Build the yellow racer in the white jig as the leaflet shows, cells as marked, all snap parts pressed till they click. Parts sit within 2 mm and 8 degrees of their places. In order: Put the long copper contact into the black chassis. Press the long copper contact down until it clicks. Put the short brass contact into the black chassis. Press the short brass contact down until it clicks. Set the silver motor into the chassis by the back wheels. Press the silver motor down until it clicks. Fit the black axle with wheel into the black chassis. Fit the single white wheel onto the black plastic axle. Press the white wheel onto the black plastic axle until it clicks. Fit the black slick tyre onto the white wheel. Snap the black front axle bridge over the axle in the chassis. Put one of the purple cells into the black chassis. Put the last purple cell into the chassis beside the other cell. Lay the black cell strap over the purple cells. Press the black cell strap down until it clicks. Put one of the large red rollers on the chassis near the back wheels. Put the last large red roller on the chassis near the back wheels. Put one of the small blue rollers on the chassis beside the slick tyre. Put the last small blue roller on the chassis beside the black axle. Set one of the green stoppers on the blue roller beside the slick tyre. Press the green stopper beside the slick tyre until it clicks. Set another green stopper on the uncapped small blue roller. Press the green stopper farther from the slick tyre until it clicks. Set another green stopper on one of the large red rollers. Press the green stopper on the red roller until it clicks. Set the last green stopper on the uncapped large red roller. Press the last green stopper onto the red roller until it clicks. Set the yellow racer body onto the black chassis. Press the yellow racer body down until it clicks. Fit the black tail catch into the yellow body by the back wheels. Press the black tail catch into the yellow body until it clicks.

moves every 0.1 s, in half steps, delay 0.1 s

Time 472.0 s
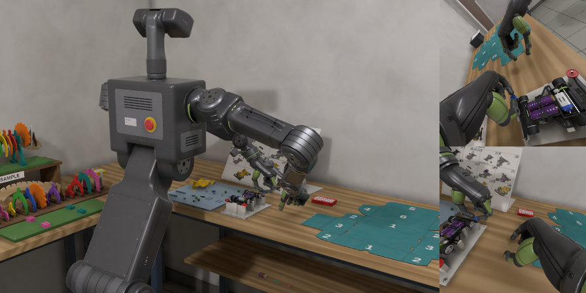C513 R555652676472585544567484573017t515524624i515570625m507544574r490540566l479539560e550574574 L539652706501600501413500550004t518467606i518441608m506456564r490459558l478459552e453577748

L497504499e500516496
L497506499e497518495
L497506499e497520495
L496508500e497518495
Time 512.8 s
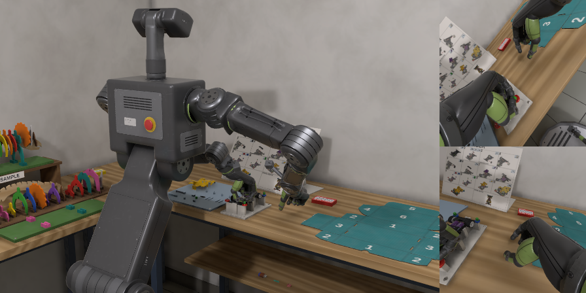C513 R555652676473585544567484573017t515524624i515570625m507544574r490540566l479539560e550574574 L519651680502600500413502451000t516464606i519446607m507457567r491459560l479460554e444616724

L496526500t503484491i503515491r499499498e485516485
L496528500e484518483
Lt503482491m500500499r500499499l500500499e488516486
L496520500
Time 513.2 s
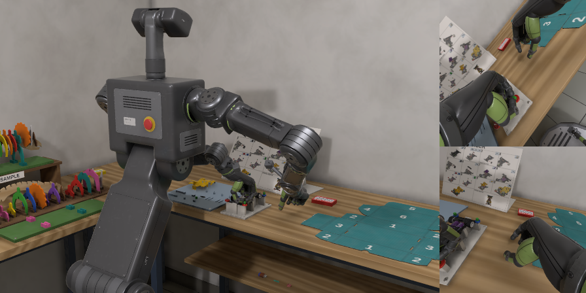C513 R555652676473585544567484573017t515524624i515570625m507544574r490540566l479539560e550574574 L519652681503600500413502451000t516464605i519446606m507456566r490459559l478459554e442618722

L496516500t504481491i503516491r500499499
L495512498
L495510498t504480490i503517490m500500499
hold
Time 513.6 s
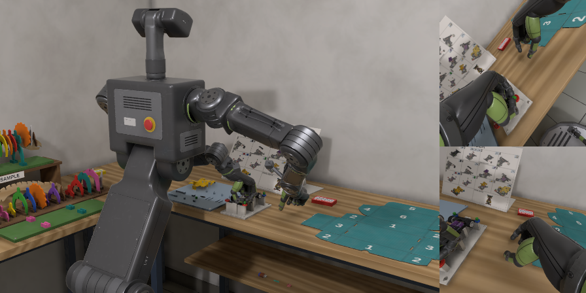C513 R555652676473585544567484573017t515524624i515570625m507544574r490540566l479539560e550574574 L519652681502600500413502451000t516464605i519446607m507456565r490458558l478459553e442619722

Lt504480488i504518488r500500499l501499499
hold
Lt504479487i504520487m500500499
L496510500t503486493i503513493
